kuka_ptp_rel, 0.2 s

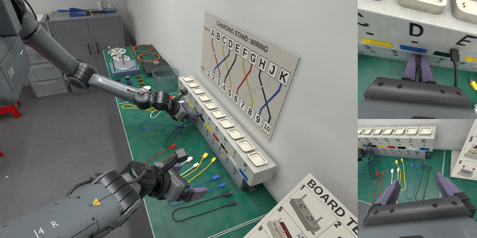R joints 39 84 -79 125 -2 -25 -103, 456 -313 195, 72 27 -64, 35 -94 0, 94. L joints 26 12 -46 69 12 -44 -142, 656 110 53, 75 0 -66, 0 -100 0, 15. Torso joints 523. Base. Camera 294 -663 713, 27 74 -61, 94 -34 1

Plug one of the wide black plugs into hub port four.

R: PTP_REL {A1 -0.12, A2 0.07, A3 -0.10, A4 0.14, A5 0.17, A6 -0.06, A7 -0.08}
L: PTP_REL {A1 -0.68, A2 0.48, A3 -0.32, A4 1.13, A5 0.47, A6 -0.37, A7 -0.03}
L: GRIP(0.0)
